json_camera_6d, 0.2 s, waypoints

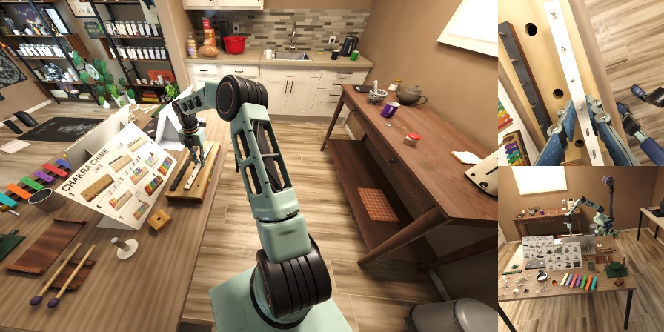R -244 -20 821, 0 71 70, 99 12 -11, 21. Base. Camera 1493, 0 -70 -71
{"arm": {"position": [-0.244, -0.020, 0.821], "rotation": [0.164, -0.691, 0.704, 0.986, 0.118, -0.115], "gripper": 0.021}, "base": [0.000, 0.000, 0.000]}

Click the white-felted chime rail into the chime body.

{"arm": {"position": [-0.241, -0.024, 0.841], "rotation": [0.070, -0.706, 0.705, 0.998, 0.052, -0.048], "gripper": 0.000}, "base": [0.000, 0.000, 0.000]}
